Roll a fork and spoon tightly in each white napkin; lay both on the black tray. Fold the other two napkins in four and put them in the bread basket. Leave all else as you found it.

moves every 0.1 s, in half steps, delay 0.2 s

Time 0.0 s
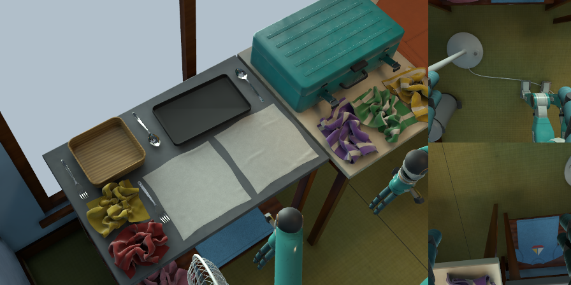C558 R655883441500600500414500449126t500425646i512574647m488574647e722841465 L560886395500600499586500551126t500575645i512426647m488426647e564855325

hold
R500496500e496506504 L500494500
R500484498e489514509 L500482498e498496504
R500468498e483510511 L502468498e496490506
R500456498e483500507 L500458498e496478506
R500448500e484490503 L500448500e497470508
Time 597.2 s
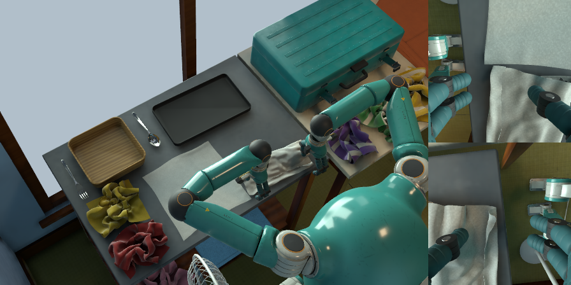C558 R598908487504600499552497414066t500457645i512542648m488539647e659850525 L546910462501600498448502585062t500540645i512461646m488461647e488848415

R497482514t500501500e508490501 L493480508
R494482522500500502500i500499500 L491484513
R490486531498500504500 L486486521
R487486539t500501501i500499500 L484486527
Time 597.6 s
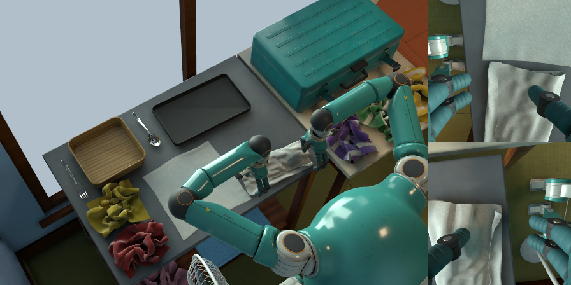C558 R597904489504600499552497414064t500458645i512540647m488539647e660846525 L545905463501600498448502585063t500541645i512461646m488461647e488845415

R485490543498500502500 L482490529
R485494539 L482494527
R487498533500500502500t500501500 L484496525
R490500527 L486498521
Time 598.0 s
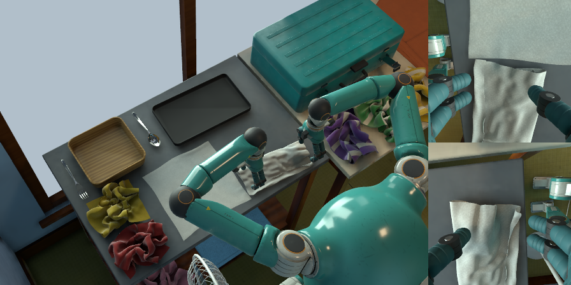C558 R595901498502600497552497414063t500459646i512540647m488539647e662845525 L542902469501600498448502585063t500541645i512461646m488461647e489844416

R490502523 L488502519
R490506523 L488504519
R490508521 L489508517
R490510519 L491510517e504496506
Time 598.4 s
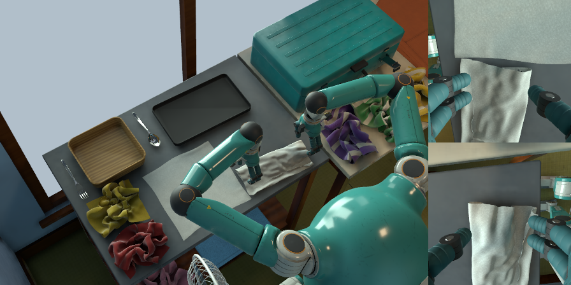C558 R592901503502600497552497415062t500460646i512539647m488539647e662846525 L539902473501600498448502585063t500541645i512461646m488461647e490845417

R491514515 L491510515e504498506
R493516513 L491510513
L495508508
R498502504
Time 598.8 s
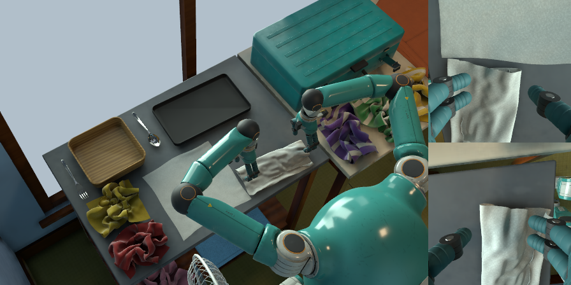C558 R591904507502600497552497414062t500460646i512539647m488539647e662848525 L537904477501600498448502585063t500541645i512461646m488461647e490845418

R500500500 L500500500
hold
R500502498t500497500i500503500m500503500 L500502500
R502508496 L500510502t500494500i500504500m500504500
R507518492 L502518502498502500500t500498500i500502500m500502500
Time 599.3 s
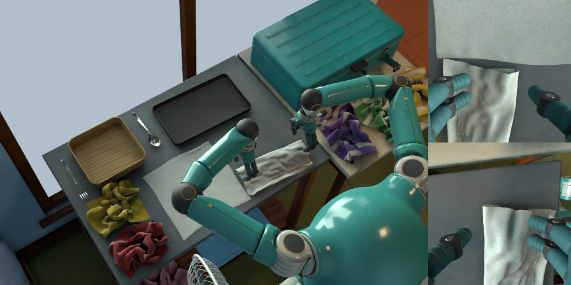C558 R590905508502600498552497414062t500460646i512539647m488539647e661848525 L536905477501600498448502585063t500541645i512461646m488461647e490846419

R507522492i500501500 L502522502t500492499i500506500m500506499
R507520492 L502522502t500501500i500501500m500501500
R504518494 L502520502t500501500
R502518496e504502500 L500518502i500498500
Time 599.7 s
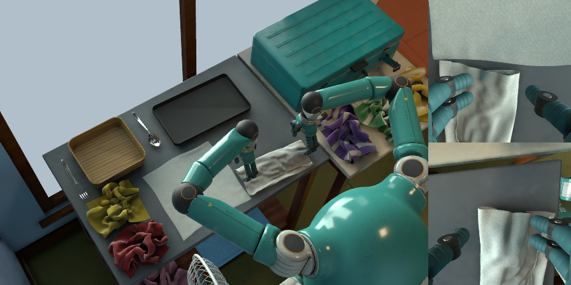C558 R591908507502600498552497414067t500457646i512542647m488541646e662850525 L536908478501600497449503586057t500537645i512463646m488463647e491847420

R502518498 L500516500m500499500
R500516500 L500516500
R500516500 L500516500
R500516500 L500514500
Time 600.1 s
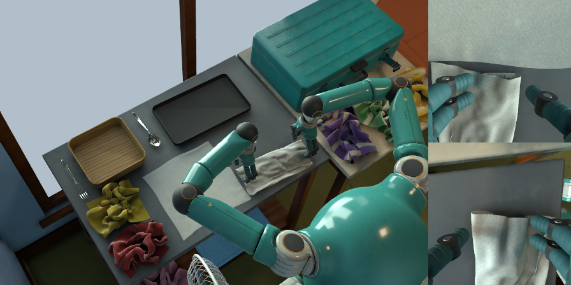C558 R592911506502600498552497414067t500457646i512542647m488542646e662851525 L537912478501600497449503586057t500538645i512463646m488464647e491849420

R500514500 L500512500
R500512500 L500512500
hold
R500502500
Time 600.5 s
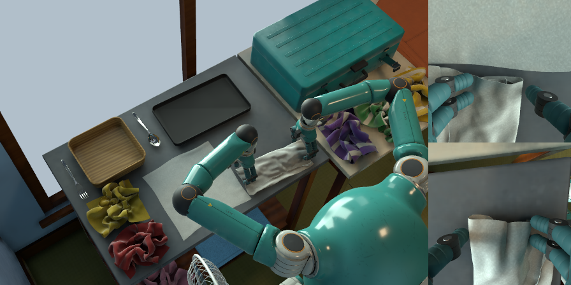C558 R592915506502600498552497414067t500457646i512542647m488542646e662853525 L537915478501600497449503586057t500538645i512463646m488463647e491851420

L500500500
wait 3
R500502500
L500502500
R500504500 L500504500
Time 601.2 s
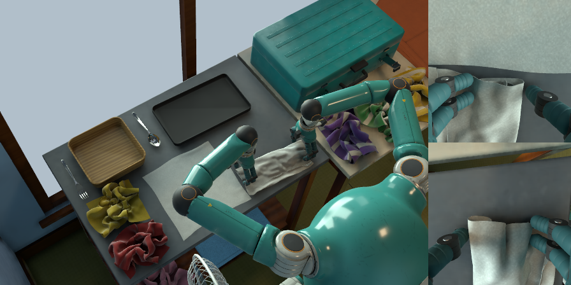C558 R592916506502600498552497414067t500457646i512542647m488542646e662853525 L537916478501600497449503586057t500538645i512463646m488463647e491851420

R500504500 L500506500
R500506500
hold
hold
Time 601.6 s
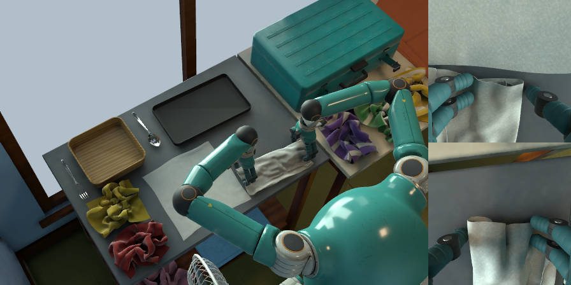C558 R592916506502600498552497414067t500457646i512542647m488542646e662853525 L537917478501600498449503586057t500537645i512463646m488463647e491852420

R500504500498500500500 Lt500501500
Rt500501500i500498500m500498500 Lt500499500i500501500m500502500
Rt500505500i500495500m500495500 Lt500495500i500505500m500505500
hold
Rt500505500i500495500m500495500 Li500505500m500505500
Rt500505500i500495500m500495500 Lt500495500i500505500m500505500
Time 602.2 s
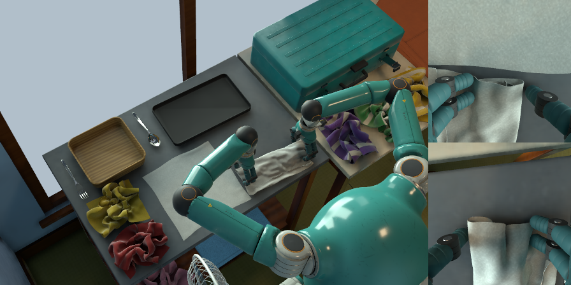C558 R592916506501600498552498414065t500458645i512541647m488540647e663854525 L537917478501600498448502586056t500537645i512464646m488464646e491852420

Rt500505500i500495500m500495500 Lt500495500i500505500m500505500
Rt500501500i500495500m500495500 Li500505500m500505500
Rt500499500i500495500m500495500 Lt500495500i500505500m500505500
Rt500499500i500495500m500495500 Lt500495500i500505500m500505500
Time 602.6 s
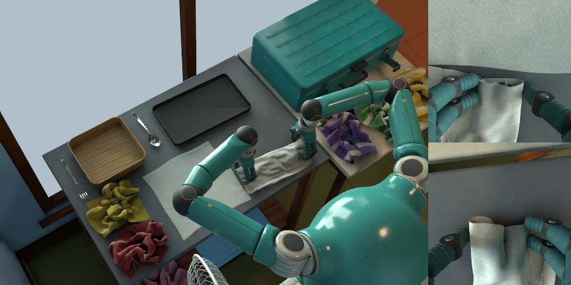C558 R592916506501600498552498414057t500460645i512535647m488535647e663854525 L537916478501600498449502586046t500533645i512470646m488470647e491852420

Ri500495500m500495500 Lt500495500i500505500m500505500
Ri500495500m500495500 Lt500495500i500504500m500505500
Ri500494500m500495500 L500502498t500495500i500504500m500505500
Ri500494500m500495500 L500504498t500495500i500504500m500505500
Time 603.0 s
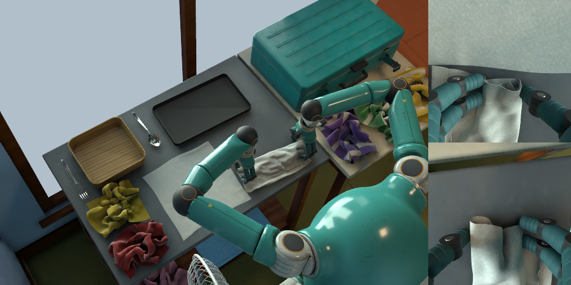C558 R592916506501600498552498414052t500460645i512529647m488529647e663854525 L537916478501600498449502586038t500530645i512475646m488475647e491852420

Ri500494500m500495500 Lt500495500i500504500m500505500
Ri500494500m500495500 Lt500495500i500504500m500505500
Ri500494500m500495500 Lt500495500i500504500m500505500
Ri500494500m500495500 Lt500495500i500504500m500505500
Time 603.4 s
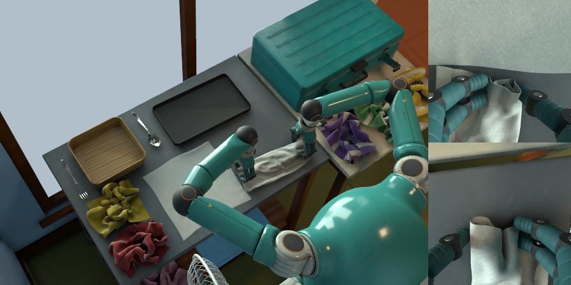C558 R592916506501600498552498414047t500460645i512523647m488524647e663854525 L537916478501600498449502586029t500526646i512480646m488480647e491852420

Ri500494500m500495500 Lt500495500i500504500m500505500
Ri500494500m500495500 L500504498t500494500i500504501m500506500
Ri500494500m500495500 Lt500494500i500504501m500506500
Ri500494500m500495500 Lt500494500i500505500m500506500
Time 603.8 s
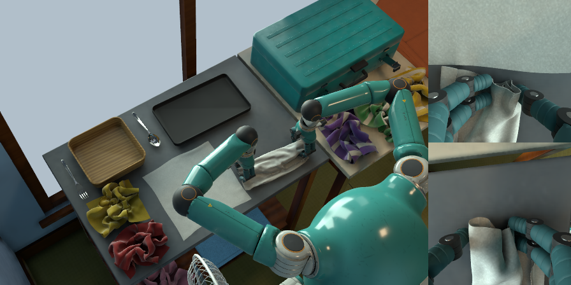C558 R592916506501600498552498414041t500460645i512517647m488518647e663854525 L537916478501600498449502586021t500522646i512484646m488485647e491852420

Ri500494500m500495500 Lt500494500i500506500m500506500
Ri500494500m500495500 L500504500t500494499i500506499m500506499
Ri500494500m500495500 Lt500493499i500506499m500507499
Ri500494500m500495500 Lt500493499i500506499m500507499
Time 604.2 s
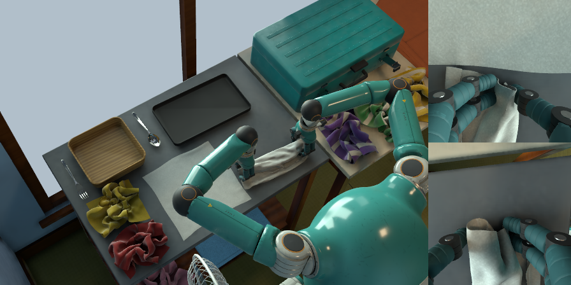C558 R592916506501600498552497414036t500459645i512511647m488513647e663854525 L537916478501600498449502586010t500517646i512489647m488490647e491851420

R500502500i500494500m500495500 L500502500i500505500
Ri500494500m500495500 Lt500499499i500505500m500502499
R500504502i500495500m500495500 L500504500t500499499i500506500
Rm500494500 Lt500492497i500505498m500507497
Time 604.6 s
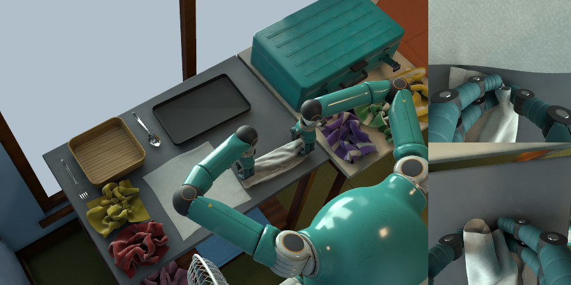C558 R592916506501600498552497414030t500459645i512505647m488508647e662854525 L537916478501600498449503586002t500513646i512494647m488494648e491851420

Rt500502500i500498499m500498499 Lt500484493i500509494m500513494
Rt500511499i500492496m500493497 Lt500477489i500514491m500518491
Rt500520496i500486492m500489493 Lt500478489i500514492m500518491
Rt500524494i500484491m500486492
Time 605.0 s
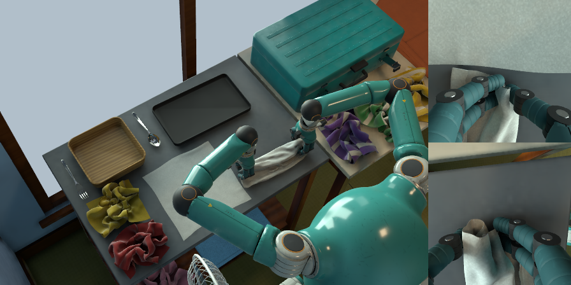C558 R592916506501600497552497414025t500460645i512501647m488502647e663854525 L537916478501600497449503586000t500512645i512497646m488495647e491852420

Rt500520495i500489494m500487494 L498504500
R500502500t500512497i500495498m500491497
Rt500511497
R500504500t500511497
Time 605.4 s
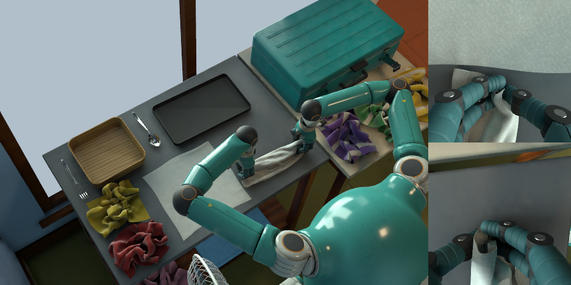C558 R592917506501600498552497414000t500478642i512489640m488492641e663854525 L537916478501600497449503586000t500510645i512498645m488495647e491852420

R500506500t500512496
Ri500495497
R500504500
hold
